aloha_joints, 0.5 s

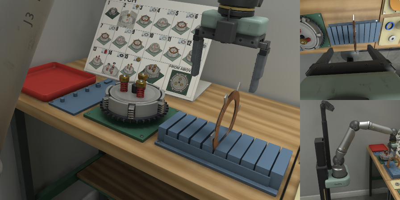R joints 8 21 3 87 -1 72 -5, 562 -54 175, 0 0 -100, 0 -100 0, 110. Torso joints 441. Camera 23 -224 372, 77 48 -43, 55 -83 7
[0.145, 0.366, 0.055, 1.522, -0.020, 1.253, -0.087, 1.00, 0.441]

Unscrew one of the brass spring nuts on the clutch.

[0.011, 0.360, -0.010, 1.508, 0.005, 1.273, 0.464, 0.37, 0.441]
